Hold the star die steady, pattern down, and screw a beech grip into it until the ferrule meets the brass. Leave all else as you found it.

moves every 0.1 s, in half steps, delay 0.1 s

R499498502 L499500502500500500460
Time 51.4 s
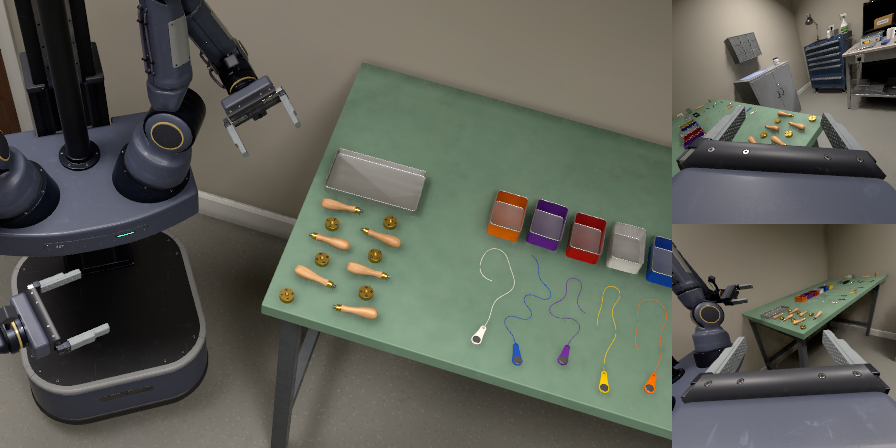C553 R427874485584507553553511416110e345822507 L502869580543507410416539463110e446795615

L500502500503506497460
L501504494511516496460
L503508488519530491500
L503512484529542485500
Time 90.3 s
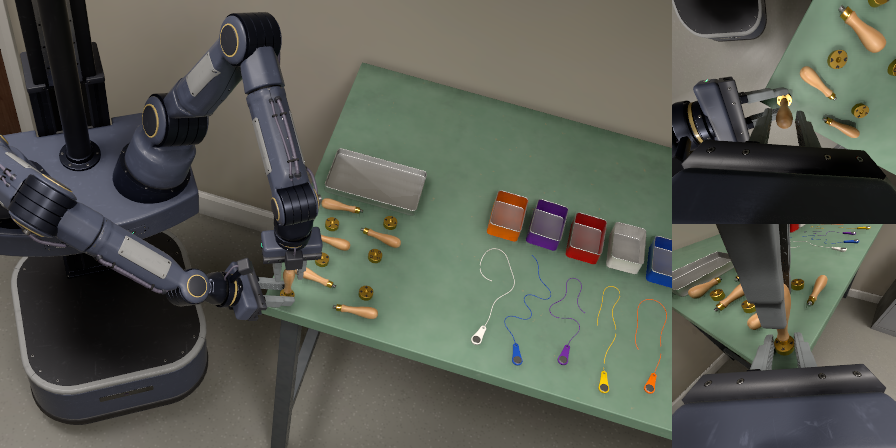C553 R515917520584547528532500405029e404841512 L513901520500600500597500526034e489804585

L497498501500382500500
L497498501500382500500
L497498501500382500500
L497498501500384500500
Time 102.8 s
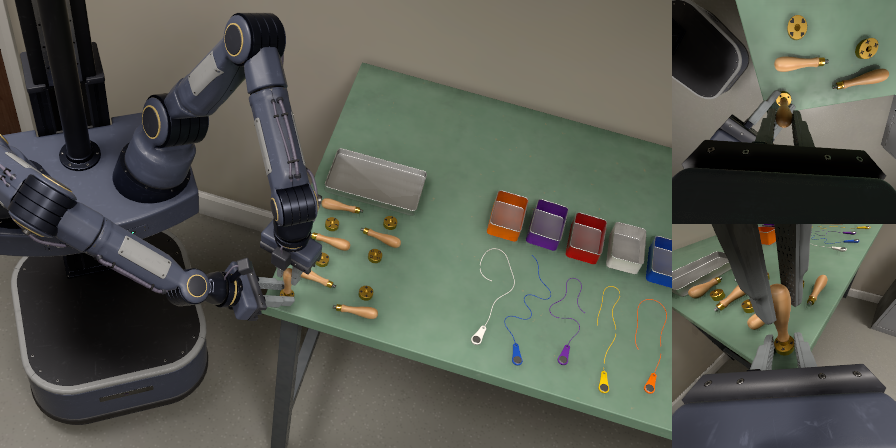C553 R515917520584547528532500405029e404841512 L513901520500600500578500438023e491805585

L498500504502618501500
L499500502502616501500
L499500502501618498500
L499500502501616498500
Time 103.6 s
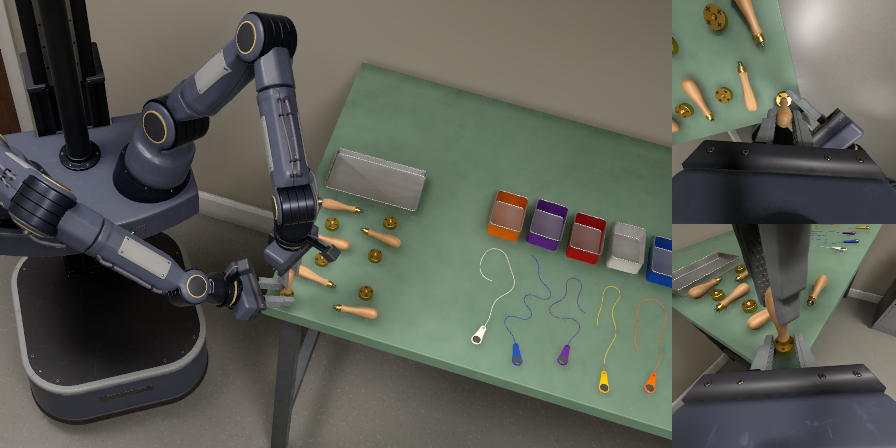C553 R515917520584547529532501405029e404841512 L513901520500600500431500427023e496808588

hold
hold
L497498501501500498500
hold
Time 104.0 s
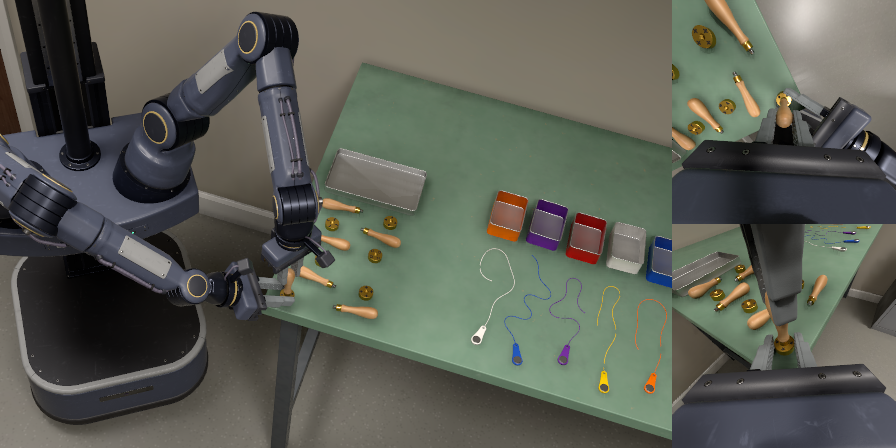C553 R515917520584547529532500405029e404841512 L513901520499600499423499436023e497808589

hold
L499498502500500500511
hold
hold
hold
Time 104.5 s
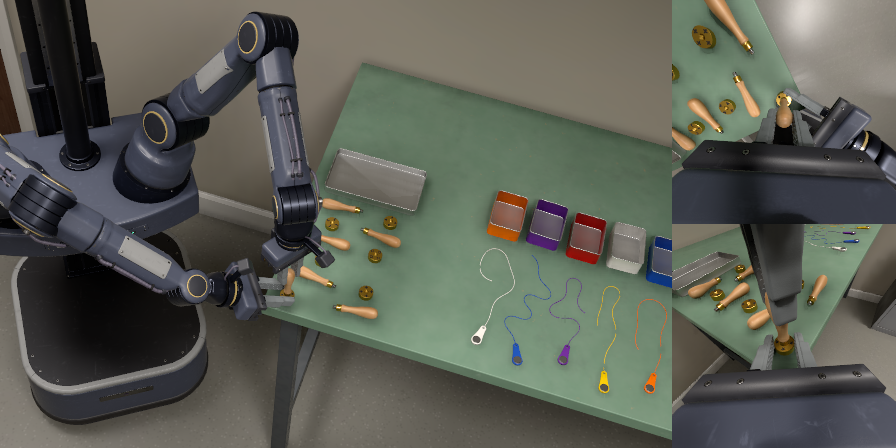C553 R515917520584547528532500405029e404841512 L513901520499600499423499436023e497808589

hold
hold
hold
hold
L496500500501476498500
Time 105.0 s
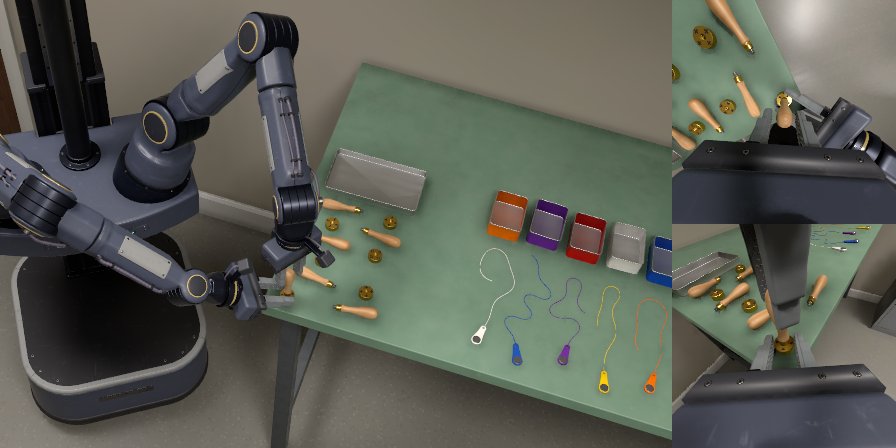C553 R515917520584547528532500405029e404841512 L513901520500600499423499436034e497808589

L496500500500432500500
L497498501500400500500
L499496502500388500500
L497498501500388500500
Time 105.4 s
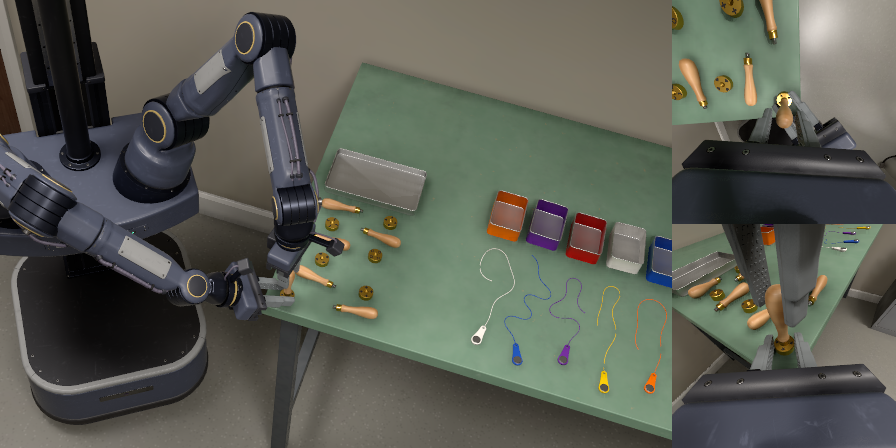C553 R515917520584547528532500405029e404841512 L513901520500600500463500407034e496807588

L497498501500386500500
L497498501500386500500
L497498501500388500500
L497498501500388500500
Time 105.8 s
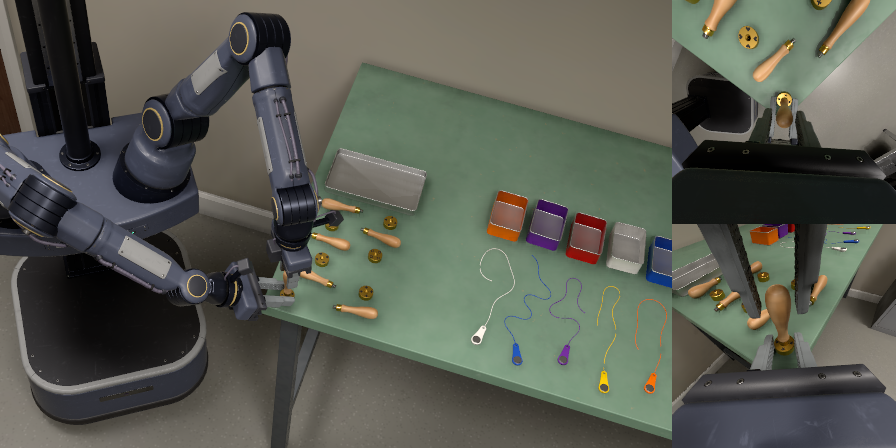C553 R515917520584547528532500405029e404841512 L513901520500600500542500409034e493806587

L497498501500386500500
L497498501500386500500
L499498502500388500500
L499498502500386500500
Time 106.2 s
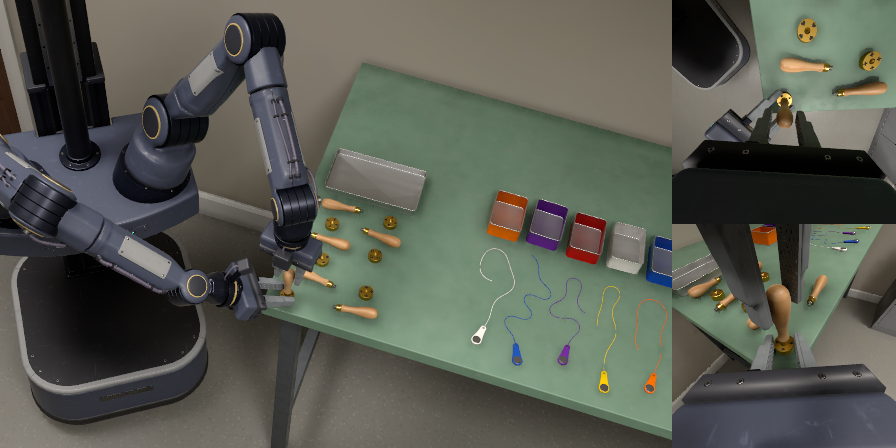C553 R515917520584547528532500405029e404841512 L513901520500600500595500467034e491805585

L497498501500386500500
L497498501500386500500
L497498501500388500500
L497498501500388500500
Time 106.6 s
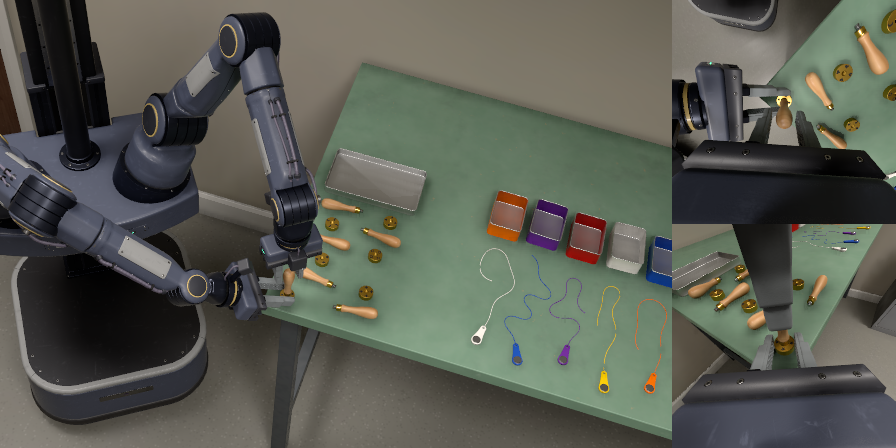C553 R515917520584547528532500405029e404841512 L513901520500600500589500546034e489804584

L497498501500388500500
L497498501500386500500
L499498502500384500500
L497498501500386500500
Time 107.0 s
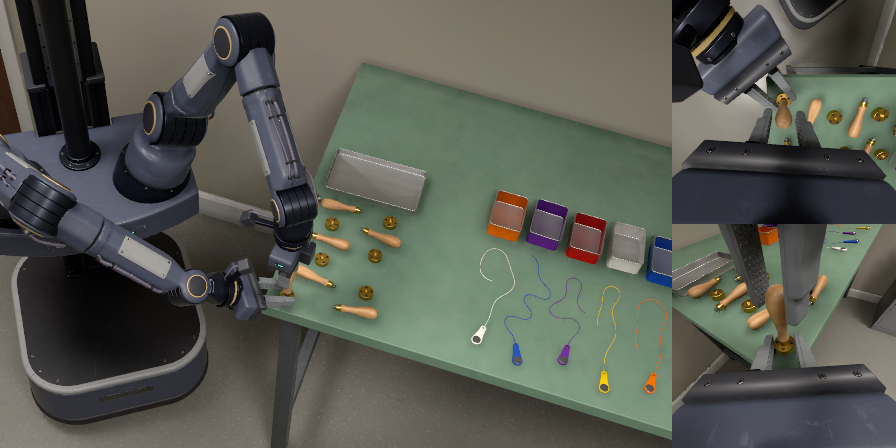C553 R515917520584547528532500405029e404841512 L513901520500600500528500596034e486803582

L497500501500388500500
L497500501500386500500
L499498502500388500500
L497496501500386500500
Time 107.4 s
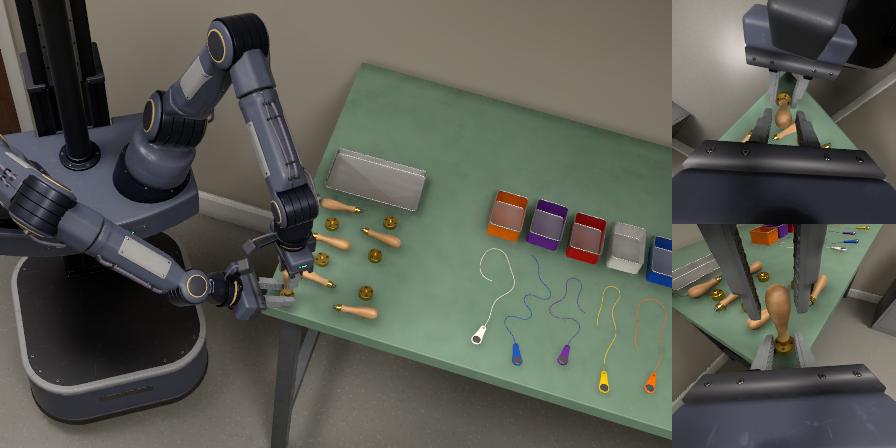C553 R515917520584547528532500405029e404841512 L513902520500600500450500586034e484803581

L497498501500388500500e492498494
L497498501500386500500
L499498502501386498500
L497498501501408498500
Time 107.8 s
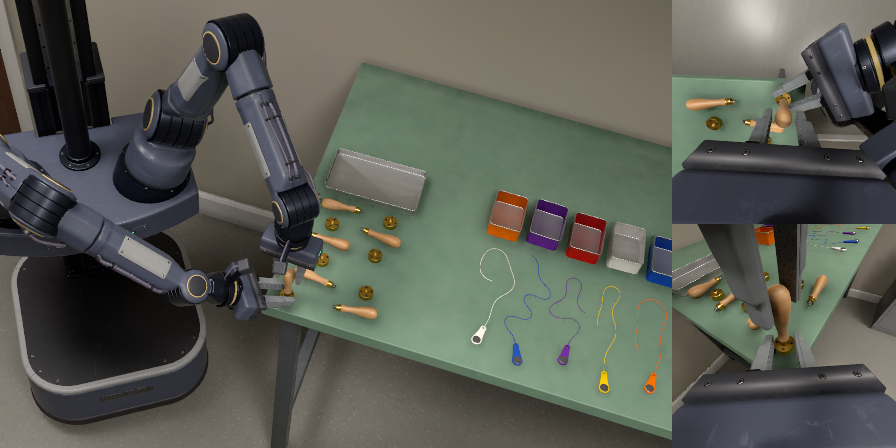C553 R515917520584547528532500405029e404841512 L513901520499600500403499523034e482802579

L497498501498454499500
hold
L497498501500500500500
hold
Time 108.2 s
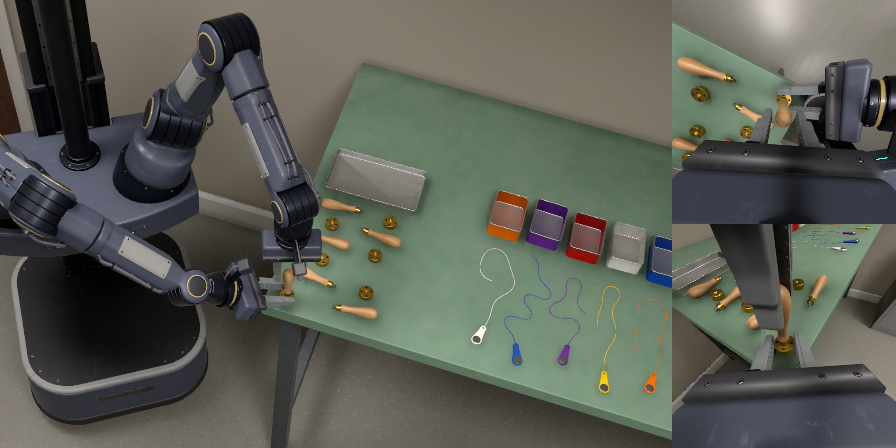C553 R515917520584547528532500405029e404841512 L513901520500600499400500493034e480802578

hold
L499498502500500500467
hold
hold
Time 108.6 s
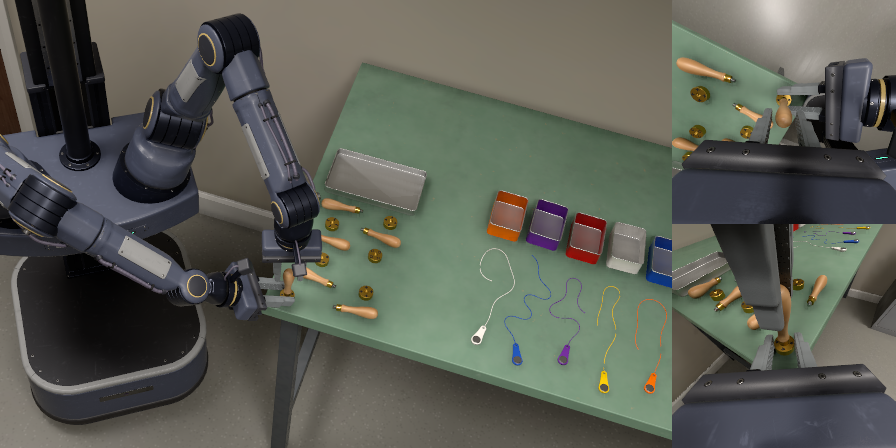C553 R515917520584547528532500405029e404841512 L513901520500600500400500493032e480802578

hold
hold
hold
L497498501500524500500
L497498501498566499500
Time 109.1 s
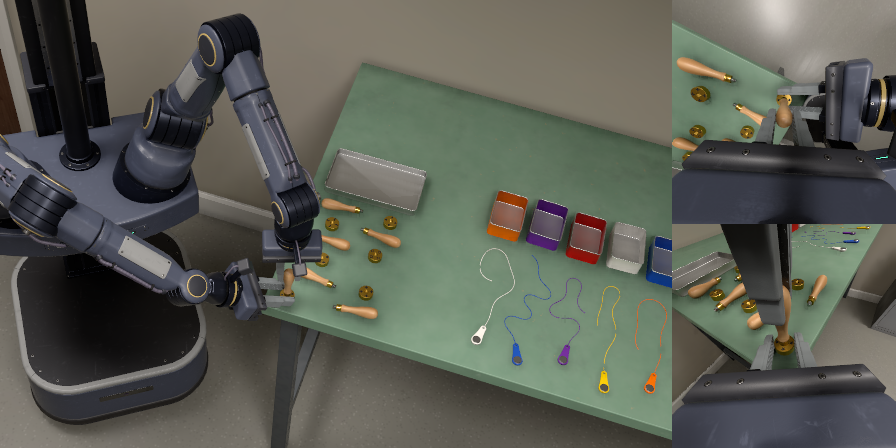C553 R515917520584547528532500405029e404841512 L513901520500600500400500494022e480802578

L497498501498596499500
L497498501500608500500
L497498501500612500500
L497498501500610500500
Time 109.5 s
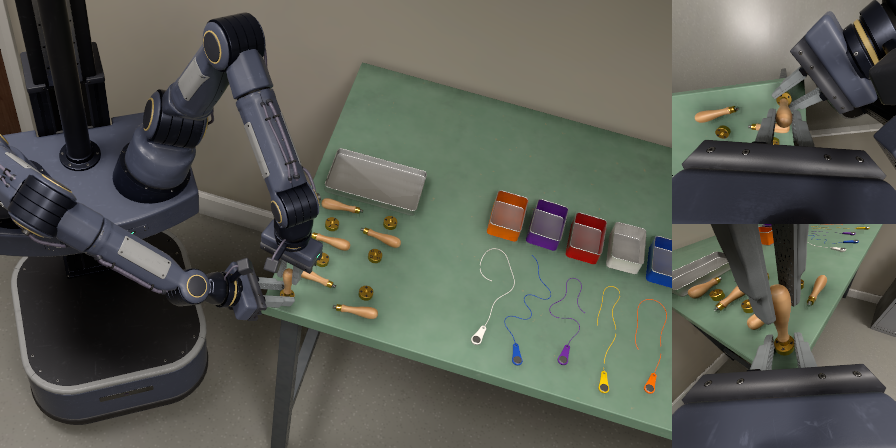C553 R515917520584547528532500405029e404841511 L513901520500600500418500558022e482802580

L497498501500608500500
L497498501500610500500
L497498503500612500500
L497498503500612500500
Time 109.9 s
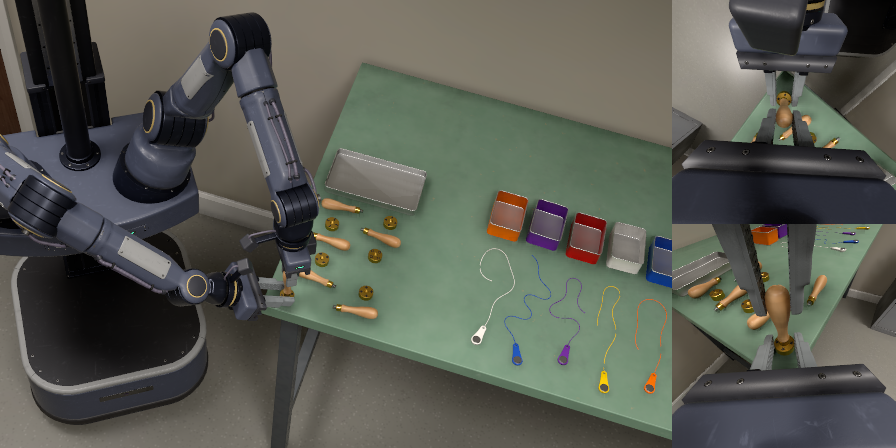C553 R515917520584547528532500405029e404841511 L514901520500600500482500598022e485803581

L497498503500612500500
L497498503502610501500
L497498503502610501500
L497498503502608501500
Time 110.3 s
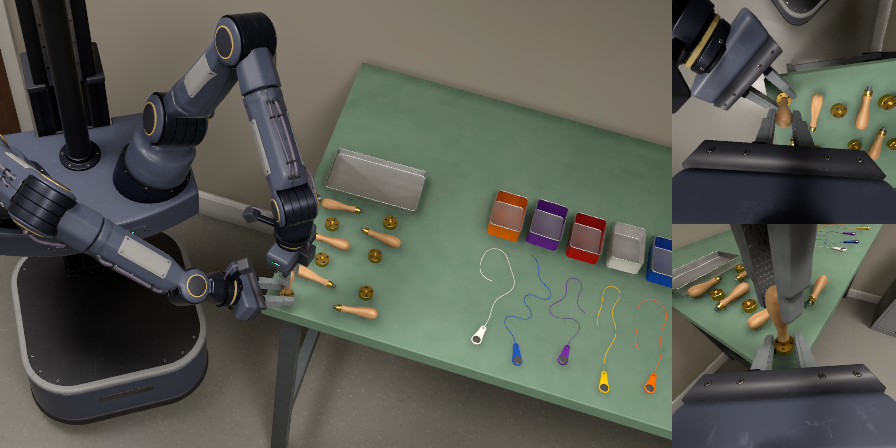C553 R515917520584547528532500405029e404841512 L513901520500600499557500582022e487804583

L497498503500610500500
L497498503500608500500
L497498503500612500500
L497500503502612501500
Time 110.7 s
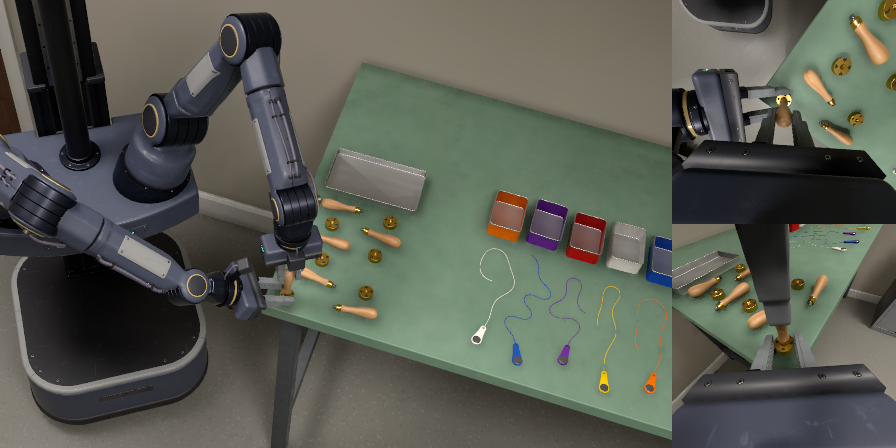C553 R515917520584547528532500405029e404841512 L513902520500600499598500519022e489804584

L497500503502610501500
L498500504500610500500
L498498504500596500500
L499498502500568500500
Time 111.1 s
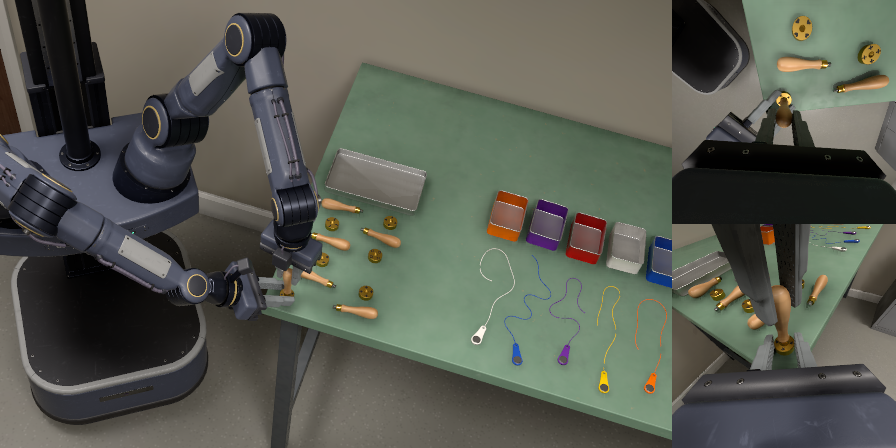C553 R515917520584547528532500405029e404841512 L513902520500600499583500444022e491805585

L499498502503548499500
L499498502501540498500
L498498504500538500500
L498498504500538500500
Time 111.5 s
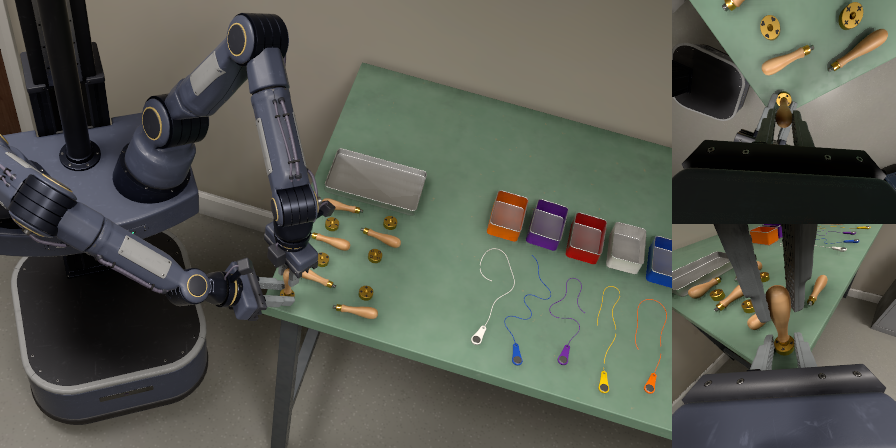C553 R515917520584547528532500405029e404841512 L513902520500600500559500419022e492806586

L497498501500538500500
L497498501501538498500
L497498501500534500500
L497498503500526500500
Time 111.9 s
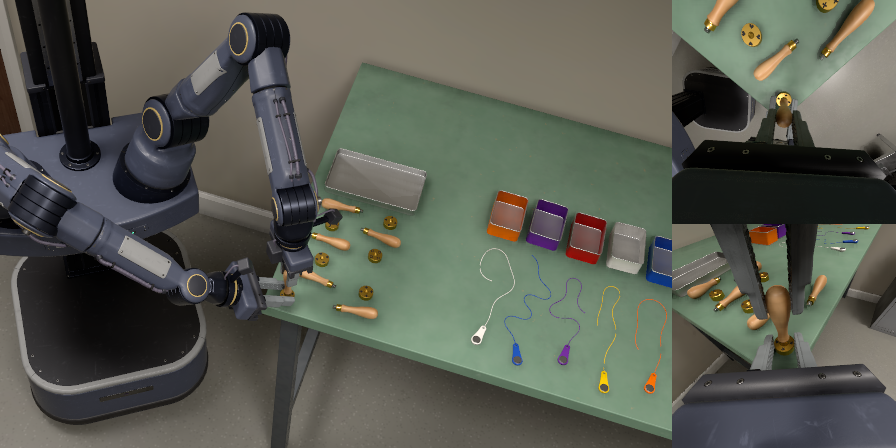C553 R515917520584547528532500405029e404841512 L513902520500600499536499407022e493806586

R497498501500500500500 L497498501500494500500
hold
hold
hold
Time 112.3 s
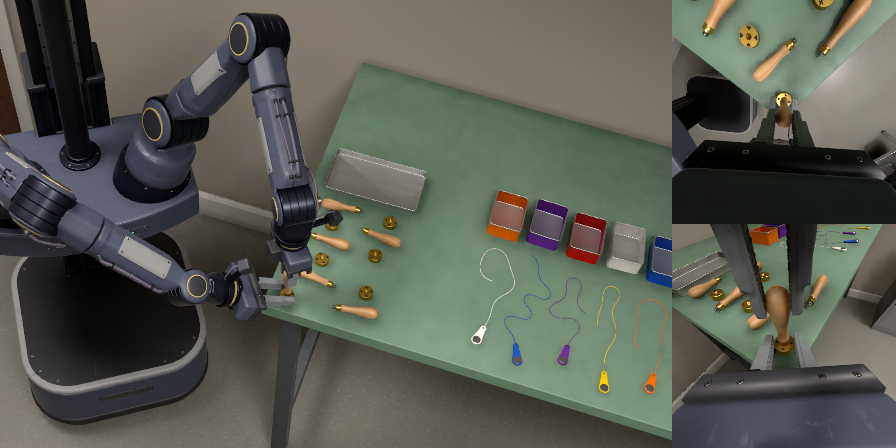C553 R515917520584547529532500405029e404841512 L513902520500600500535500406022e493806587

hold
R497498501500502500521 L497498501500498500533
hold
hold
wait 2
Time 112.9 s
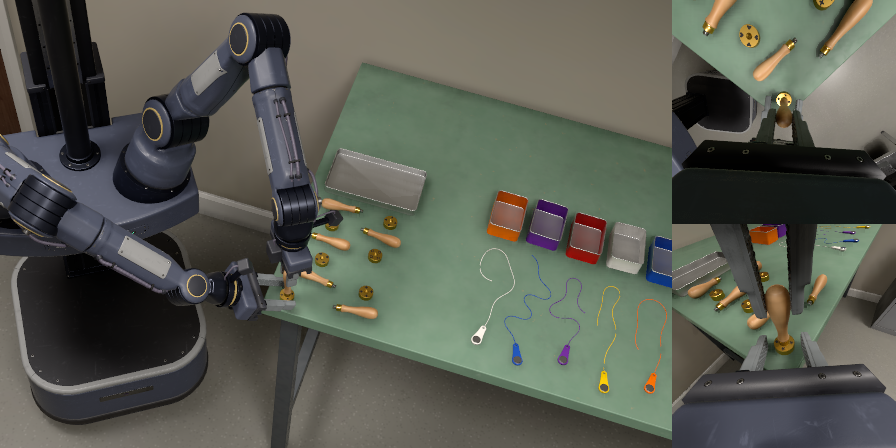C553 R515917520584547528532500405050e404841512 L513902520500600500535500406026e493806586

hold
R499498502
hold
R496496500 L499494502
R484486497 L499480502
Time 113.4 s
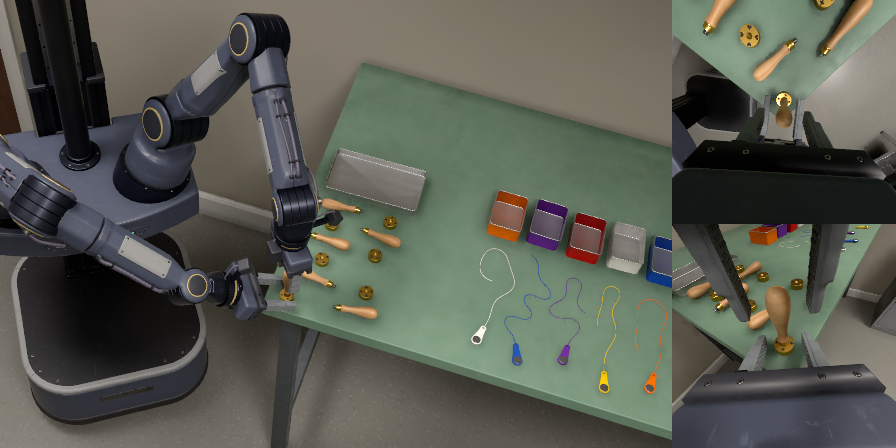C553 R515917520584547528531500405050e404841512 L513902520500600500536500407055e493806586

R470472493 L497464501499500497500
R453458487 L495444502495500496500
R439448480 L494436504491500491500
R423442476 L492446507483500485500
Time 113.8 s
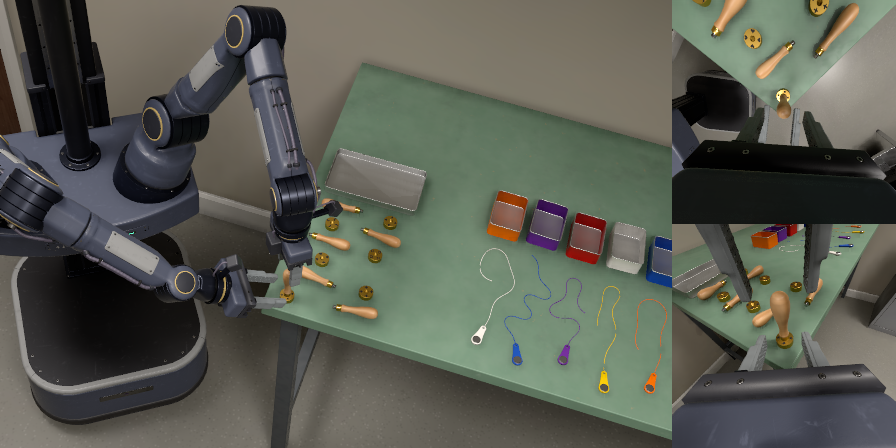C553 R508911518584547528531500405050e399836511 L513893520502600497536497407055e491804589

R421444475 L491462511475500482500
R448464485 L490472513472500479500
R479486497 L491474511472500479500
L491474511472500479500
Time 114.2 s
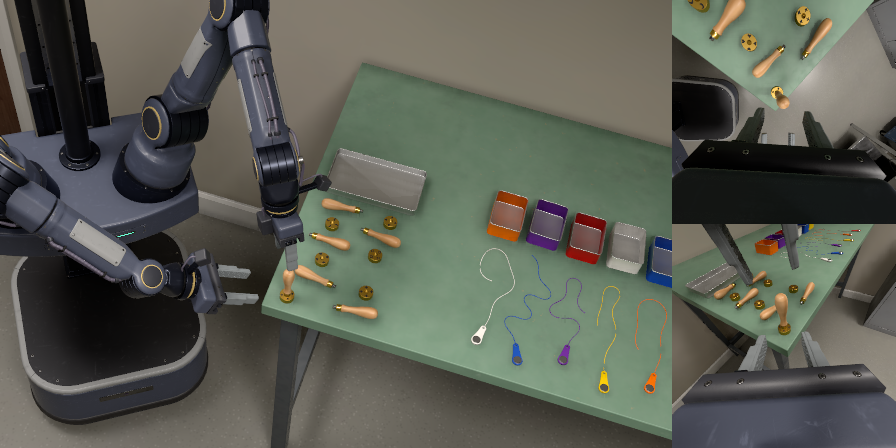C553 R496902514584547528531500405050e386826511 L511886522515597481534476409055e483800601

L491476511476500480500
L492484507485500489500
hold
L498498499500500500500
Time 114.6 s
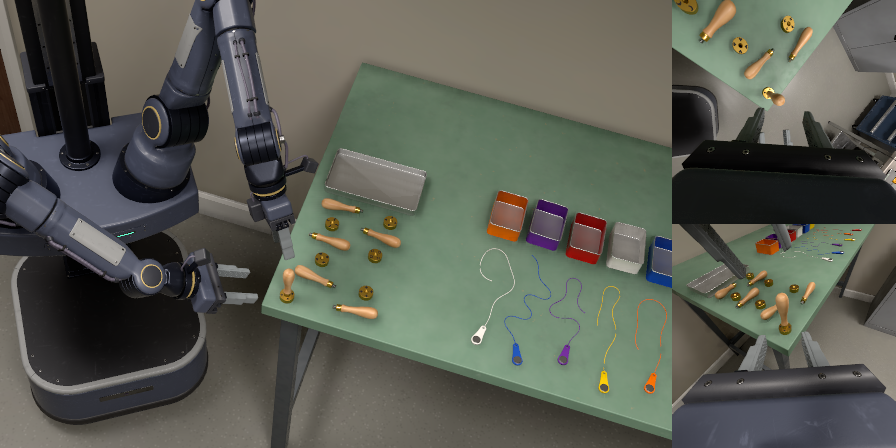C553 R495902514584547528531500405050e386826511 L510882523525591468531461413055e476798612

hold
hold
hold
hold
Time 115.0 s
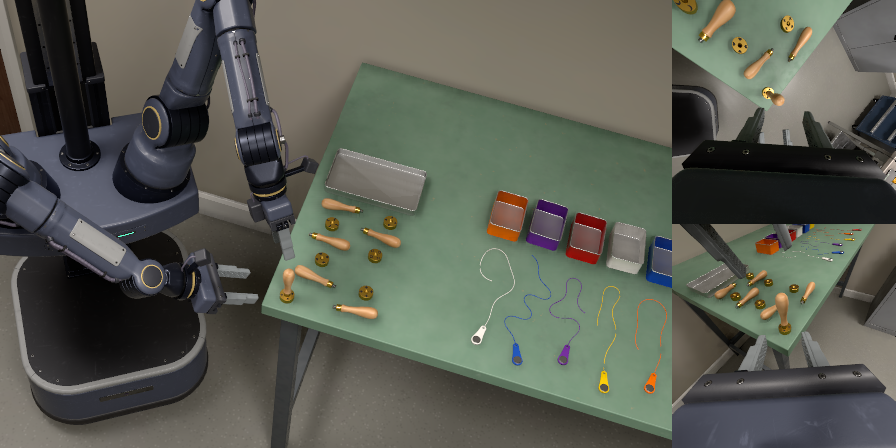C553 R496902514584547528531500405050e386826511 L510882523525591468530461413055e476798612

hold
hold
hold
hold
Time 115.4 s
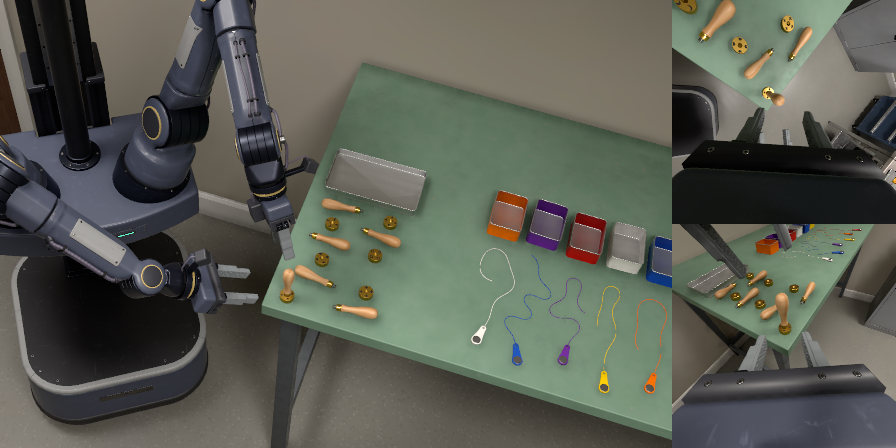C553 R496902514584547528531500405050e386826511 L510882523525591468531461413055e476798612

done
